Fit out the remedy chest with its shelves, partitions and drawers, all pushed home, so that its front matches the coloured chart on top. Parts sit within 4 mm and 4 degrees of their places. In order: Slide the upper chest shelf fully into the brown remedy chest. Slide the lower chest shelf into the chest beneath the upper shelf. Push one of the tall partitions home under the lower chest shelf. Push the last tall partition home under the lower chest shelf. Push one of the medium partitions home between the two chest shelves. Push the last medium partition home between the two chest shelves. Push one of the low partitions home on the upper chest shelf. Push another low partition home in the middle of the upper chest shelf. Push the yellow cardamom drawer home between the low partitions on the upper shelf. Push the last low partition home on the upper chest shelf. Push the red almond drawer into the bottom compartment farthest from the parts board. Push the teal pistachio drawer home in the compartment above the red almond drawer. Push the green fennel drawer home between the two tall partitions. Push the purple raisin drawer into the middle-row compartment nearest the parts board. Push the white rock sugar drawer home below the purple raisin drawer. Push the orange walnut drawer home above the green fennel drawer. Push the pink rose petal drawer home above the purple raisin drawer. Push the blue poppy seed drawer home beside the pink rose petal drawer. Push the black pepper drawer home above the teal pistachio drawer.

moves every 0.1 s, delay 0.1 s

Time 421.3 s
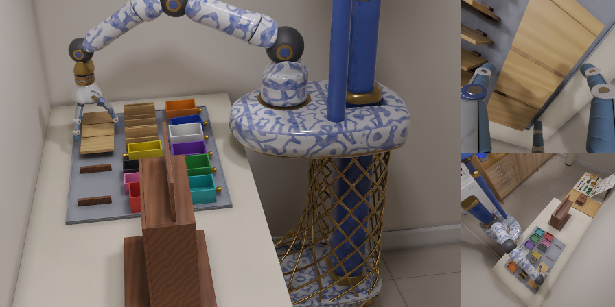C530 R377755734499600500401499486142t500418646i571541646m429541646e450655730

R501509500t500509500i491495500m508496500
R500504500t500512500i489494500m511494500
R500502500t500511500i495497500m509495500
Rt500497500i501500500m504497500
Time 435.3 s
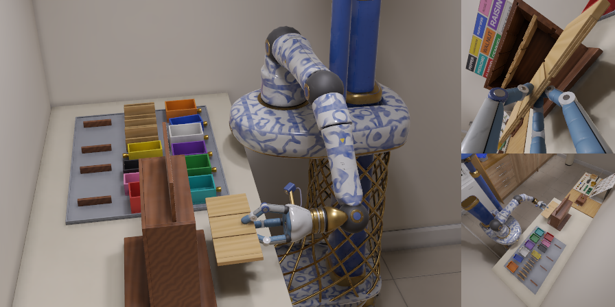C530 R494737575401497487497600499004t500484646i504504646m493504645e545685642

R489496495
hold
hold
R501500500500499500500
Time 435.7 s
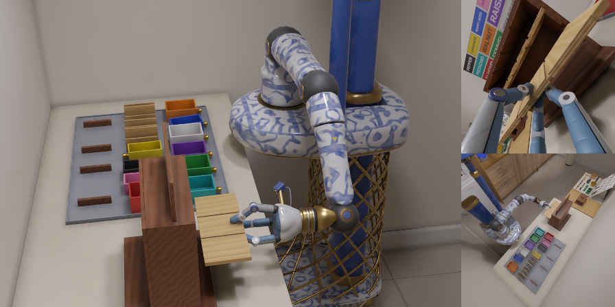C530 R490736573401497487497600499004t500484646i504504646m494504645e543684642

hold
hold
hold
R497499501500500501500
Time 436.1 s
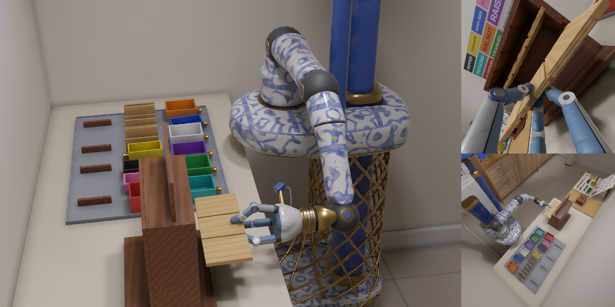C530 R491736573401497486497600499004t500484646i504504646m493504645e543684642

R495499501
R494499500501500501500
R495499500501500502500
R495499501
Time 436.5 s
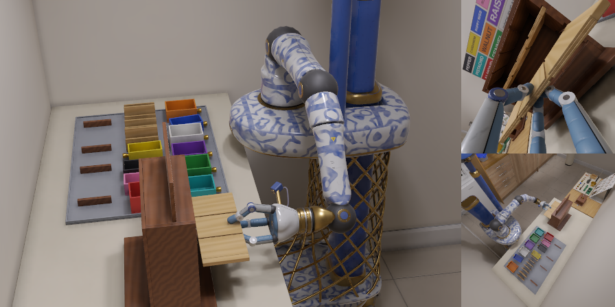C530 R488736573401495486495600501004t500484646i504504646m493504645e542684642

R494499500501500501500
R494499500
R494499500
R495499499
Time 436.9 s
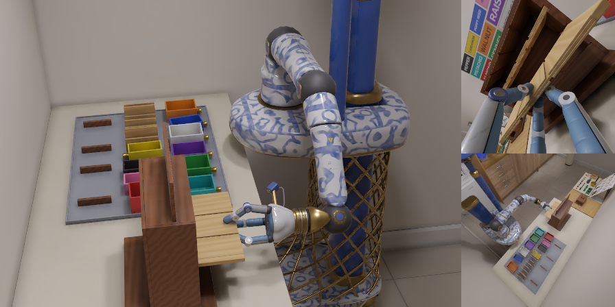C530 R486736573401495486495600502004t500484646i504504646m493504645e541684642

R494499499
R494500500
R494500500
R495499499
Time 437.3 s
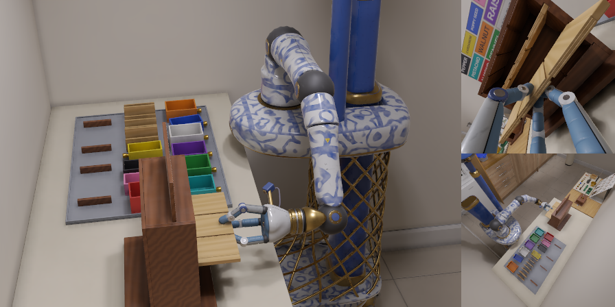C530 R483736573401495486495600502004t500484646i504504646m493504645e540684642

R495499499
R495500499
R497500500
hold
